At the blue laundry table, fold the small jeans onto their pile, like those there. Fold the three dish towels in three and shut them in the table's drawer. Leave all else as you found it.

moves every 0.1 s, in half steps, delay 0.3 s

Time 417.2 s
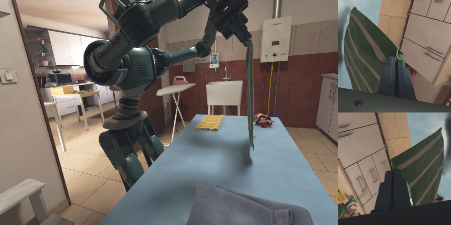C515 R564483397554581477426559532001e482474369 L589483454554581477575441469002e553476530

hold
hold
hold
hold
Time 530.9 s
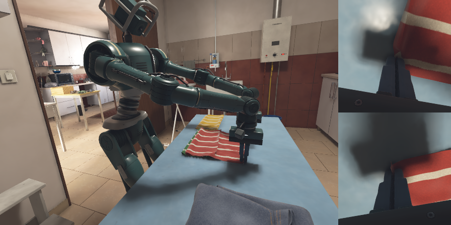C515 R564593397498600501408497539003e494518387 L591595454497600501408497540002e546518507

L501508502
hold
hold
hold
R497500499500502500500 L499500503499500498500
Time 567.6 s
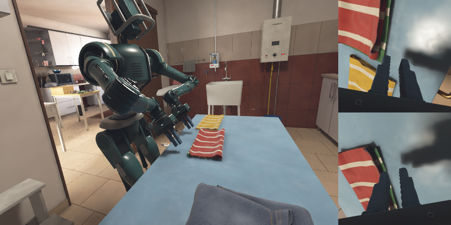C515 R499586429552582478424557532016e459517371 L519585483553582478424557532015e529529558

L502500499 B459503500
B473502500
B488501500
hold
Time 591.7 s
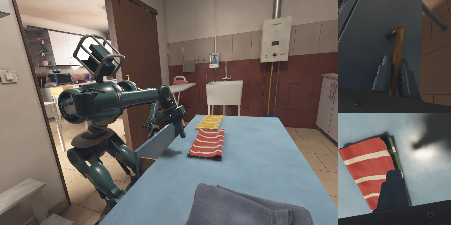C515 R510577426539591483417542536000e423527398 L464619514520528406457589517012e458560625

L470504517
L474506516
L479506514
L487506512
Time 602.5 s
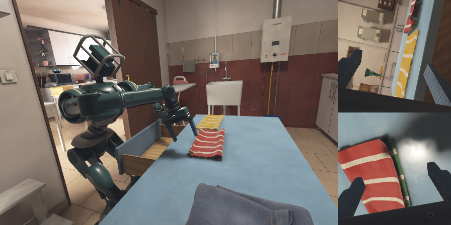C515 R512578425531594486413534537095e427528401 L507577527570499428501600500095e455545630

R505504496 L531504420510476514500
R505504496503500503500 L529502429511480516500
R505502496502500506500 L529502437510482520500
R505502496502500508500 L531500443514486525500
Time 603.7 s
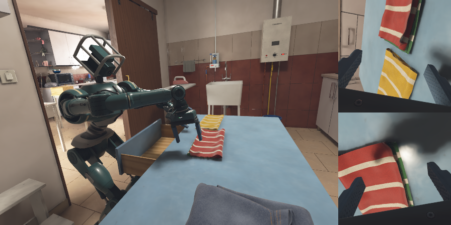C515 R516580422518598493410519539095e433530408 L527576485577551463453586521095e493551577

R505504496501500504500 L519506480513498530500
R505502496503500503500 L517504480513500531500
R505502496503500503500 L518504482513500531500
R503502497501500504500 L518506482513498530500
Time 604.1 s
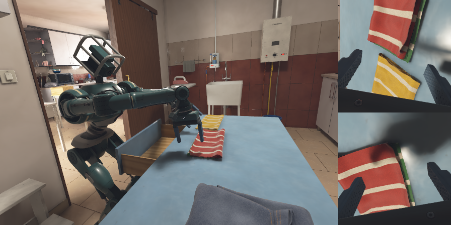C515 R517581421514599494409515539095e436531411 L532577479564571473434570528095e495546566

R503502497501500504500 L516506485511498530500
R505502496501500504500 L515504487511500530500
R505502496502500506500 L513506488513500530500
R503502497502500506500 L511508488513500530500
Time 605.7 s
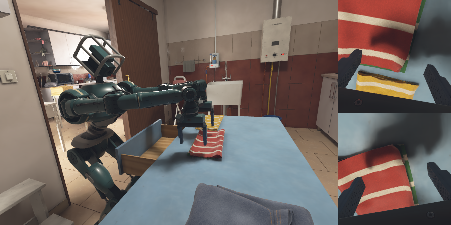C515 R519582419505600498408505539095e441532420 L539582471505600498408506539095e488537529

R500510500 L500510500
R502516499 L502516499502500501500
R502518499 L502520499
R502522499 L499526498
R502526499501500502500 L500528500
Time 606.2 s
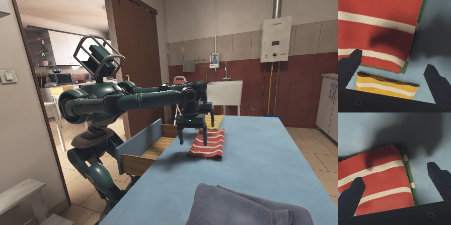C515 R519584419505600498408505539095e441533420 L539584471505600498408505539095e488538528

R502526499 L502526499
R502522499 L502522499501500502500
R502514499 L499516498
R500510500 L499510498
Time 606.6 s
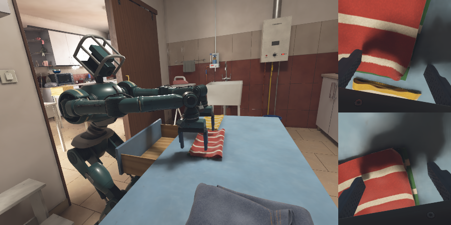C515 R520589419504600498408504539095e442536421 L539590471505600499408505539095e488541528

L500506500
hold
hold
hold
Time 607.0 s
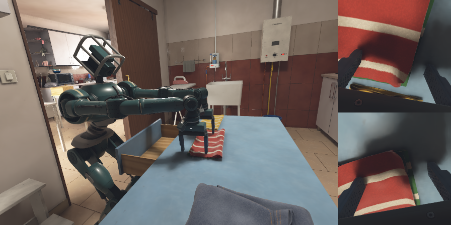C515 R520592419504600498408504539095e442537421 L539593471504600499408504539095e487542527

hold
R500502500 L500502500
R500504500
L500504500
R500504500
L500502500
R500504500 L500502500
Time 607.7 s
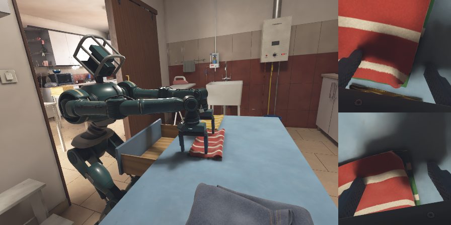C515 R520592419504600498408504539095e442537421 L539593471504600499408504539095e487542527

L500504500
hold
hold
hold
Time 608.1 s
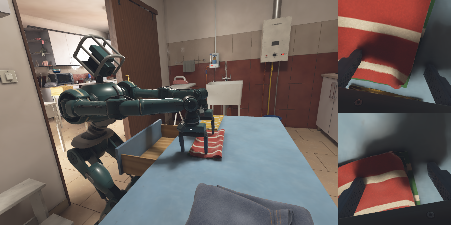C515 R520593419504600498408505539095e442538421 L539594471504600499408504539095e487543527

hold
R500502500503500503500 L500502500501500502500
L500504500
L500504500501500502500
R498504501
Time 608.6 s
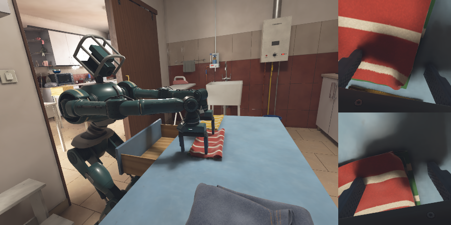C515 R520592419504600499408504540095e443538421 L539594471503600499408503539095e487543527

L500504500
hold
hold
hold
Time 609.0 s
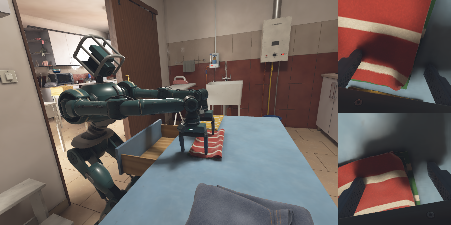C515 R520592419503600499408504540095e443538422 L539594471503600499408503539095e487543526

hold
R498502501
R494502502 L496504501
R490504501 L490504503
R486504502 L484504503
R480502504 L480504504
R475504505 L476504505
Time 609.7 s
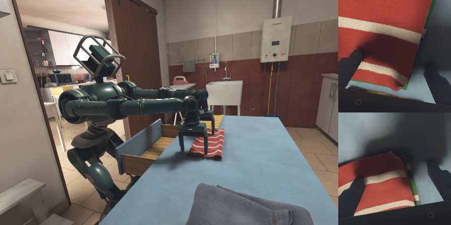C515 R519592419504600499408504539095e442538420 L539594471503600499408503539095e488543528

R473504506 L475504505
R473504506 L473504506
R473504506 L473504506
R471504507 L472504504
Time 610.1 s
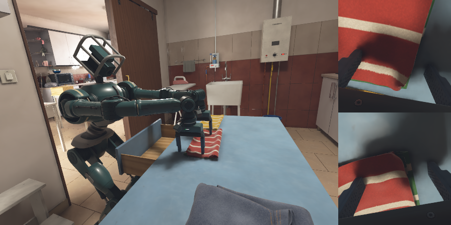C515 R515592420504600499408504539095e437537413 L535594472504600499408504539095e490546534

R470504505 L472504504
R472504504 L472504504501500504500
R472504504 L473504506
R471504507 L473506506
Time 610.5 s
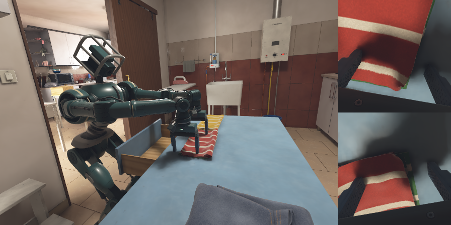C515 R509593421504600499408504539095e433537406 L529594473504600499408504539095e492548539

R471504507 L475506505
R472504504 L472504504
R472504504 L473504506
R470504505 L473504506
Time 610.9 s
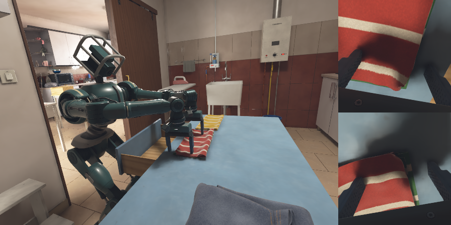C515 R503593423504600499408504539095e428536402 L524594474504600499408504539095e493550542

R471504507 L472504504
R473504506 L472504504
R473504506 L473504506
R472504504 L473504506
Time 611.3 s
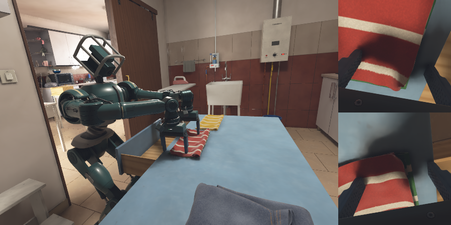C515 R497593424504600499408504540095e424536398 L518594475504600499408504539095e493551545

R470504505 L473504506
R471504507 L473504506
R473504506 L473504506
R473504506 L474504504
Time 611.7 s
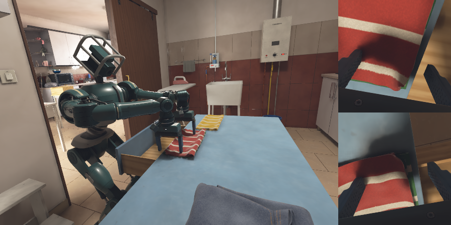C515 R492593425504600499408504540095e420536395 L513594477504600499408504539095e493553548

R470504505 L474504504
R470504505 L473504506
R475504505 L473504506
R478504504 L478504504
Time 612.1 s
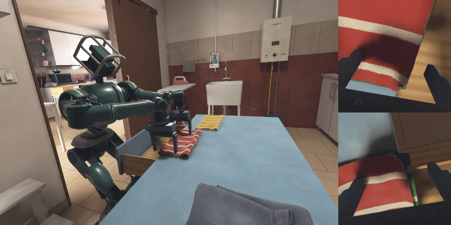C515 R486593426504600499408504540095e417536392 L508593478504600499408504539095e493554550

R482504503 L482504503
R486504502 L486504502
R492504500 L492504502
R496504501 L496504501
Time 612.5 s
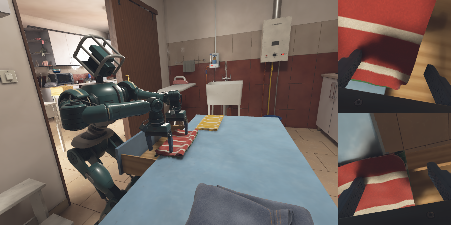C515 R481593427504600499408504539095e414536390 L503593479504600499408504539095e493555551

hold
R498504501
hold
L498506501500500500500
R498506501498498499500 L498506501499500496500
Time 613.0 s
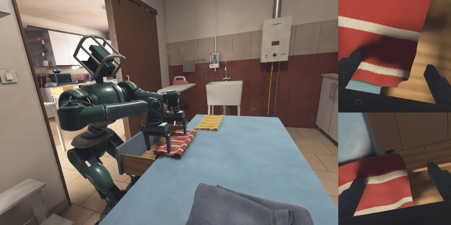C515 R480593428504600499408504540095e413536390 L502593479504600499408504539095e493555551

R500508500495498491500 L498508501498502492500
R502508499494500485500 L500508500494502487500
R502508499492500481500 L502508499493500483500
R502508499492500479500 L502510499492500479500
R503508497491500478500 L503510497491500476500
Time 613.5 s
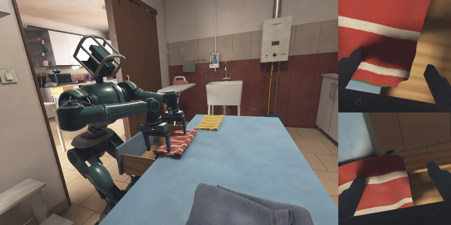C515 R480593428509600496408510539095e411536389 L502594479509600497408510539095e494556553

R506508498491500476500 L504508499488500474500
R506506498490500474500 L504506499489500476500
R506506498490500474500 L506508498491500476500
R507506496491500476500 L506512498491500476500
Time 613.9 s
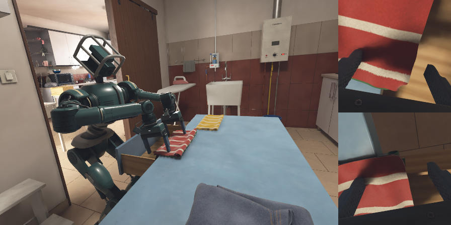C515 R480595427525596489411527537095e407537387 L502596479526596490412528537095e494557557

R507506496491500476500 L505512496489502476500
R508506498489500476500 L508512498490502474500
R508506498488500474500 L508512498490500474500
R507510496490500474500 L507512496489500476500
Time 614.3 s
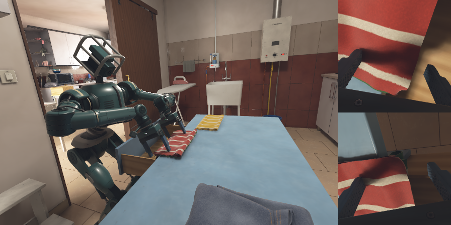C515 R482596427543588482419547535095e404539385 L503598478543589482418546534095e493560560

R507512496491500476500 L507512496489500476500
R510510497491500476500 L508512498490500474500
R510510497490500474500 L510512497491500476500
R509512495490500474500 L510508497491500476500
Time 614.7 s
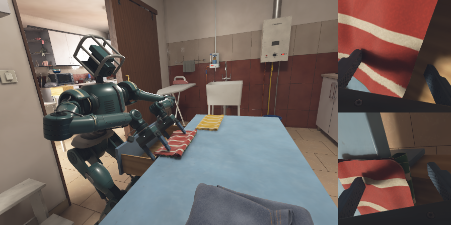C515 R483598426559577475429564530095e402543384 L505600477559577475429564530095e492563563

R514504498490500474500 L510504497491500476500
R510504497493500483500 L507502496492502481500
R501504498
L502500499499500498500
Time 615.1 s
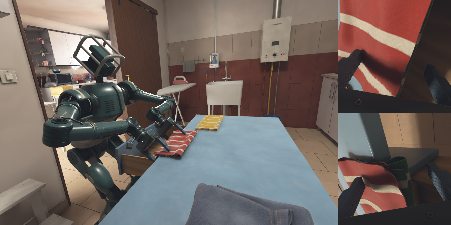C515 R486600425572562470443578525095e401549384 L507602477572562470443578524095e491566563

hold
R500500500498500501500
hold
hold
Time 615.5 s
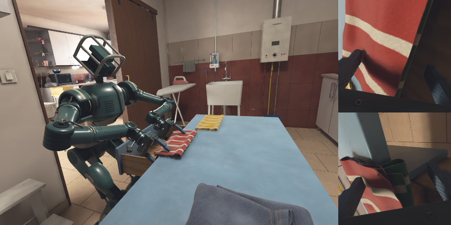C515 R486601425575558469447582523095e401550385 L507602476576557468448582522095e491567564

R502498499 L500496500
R502496499501500502500 L502494499
R504492499 L504492499
R508492498501500502500 L508490498501500502500
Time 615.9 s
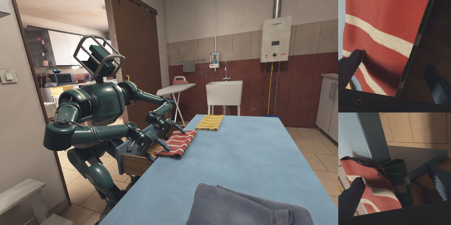C515 R486601425575558468447582522095e401550385 L507602476576557468448582522095e491566564

R509494495 L509492495
R511496495 L513496494
R515498494 L515498494
R517498495 L519498492
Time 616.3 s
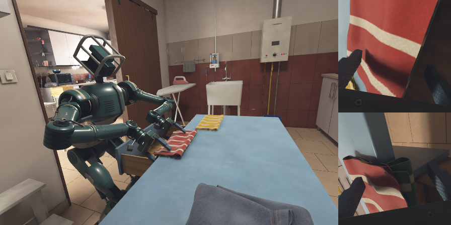C515 R487599424575559468446581522095e401549385 L509600476575557468447582522095e491565564

R517498495 L519498492
R515498494 L519496492
R515496494 L519496492
R515494494 L517494493
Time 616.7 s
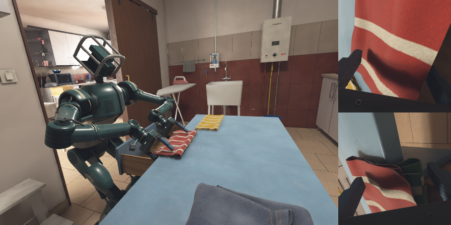C515 R491598423574559468446581523095e403549385 L512599474575557468447582522095e492565563

R512492497 L511492495
R505490496 L505490496
R502492499 L502492499
R498494501 L500494500
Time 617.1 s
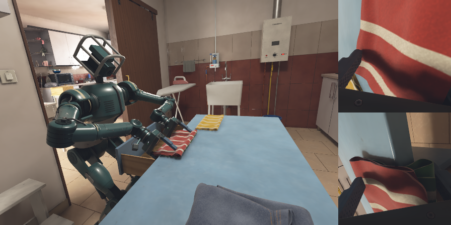C515 R494597422574559468446581522095e404548385 L516598473575558468447582522095e492564562

hold
hold
hold
R500498500 L498498501
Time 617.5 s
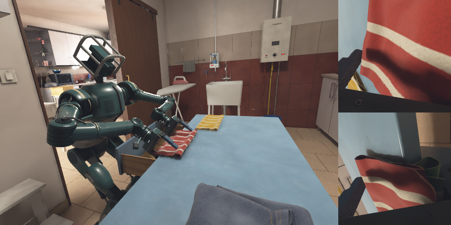C515 R494596422574559468446581522095e403547385 L516597473575557468447582522095e492563562

R498498501 L496496501
R496496501 L495494504
R496494499 L493494504
R496492501500502500500 L491492505
R494490502 L491490505
